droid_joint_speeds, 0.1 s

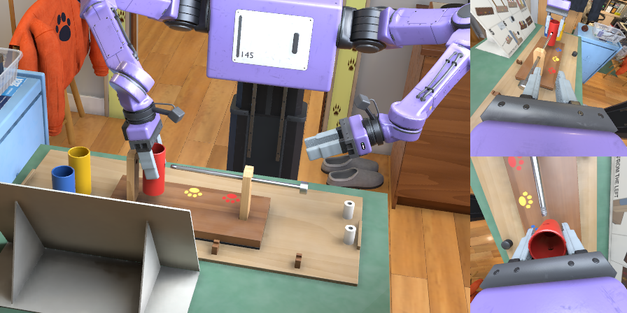R joints 124 41 45 89 -28 -75 142, 557 -210 128, 0 26 -97, 100 -4 -1, 52. L joints 131 55 33 105 24 -50 90, 518 131 201, 13 -91 -38, -99 -14 0, 32. Torso joints 768. Base. Camera 1998 94 1066, -85 -7 -52, -13 99 7

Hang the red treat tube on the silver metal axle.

[0.03, -0.04, -0.02, 0.04, -0.01, 0.07, 0.11, 0.59, 0.00, 0.00, 0.00, 0.00, 0.00, 0.01, 0.00, 0.66, 0.000, 0.000, 0.000, 0.00]
